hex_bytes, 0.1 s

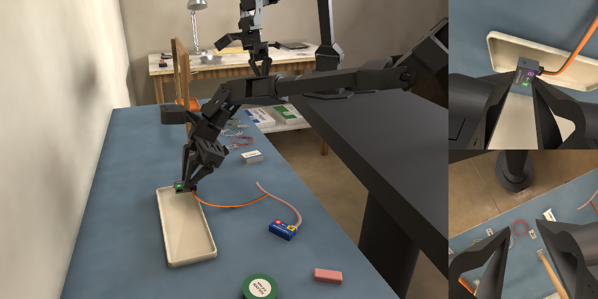R 96 235 880, 14 98 -15, 5 -16 -99, 37. L -96 358 575, -51 85 -15, 27 -1 -96, 24. Camera 418, -2 45 89, 100 4 0

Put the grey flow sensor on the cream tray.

8007FF8008008008007017FE8108158018177FDC91
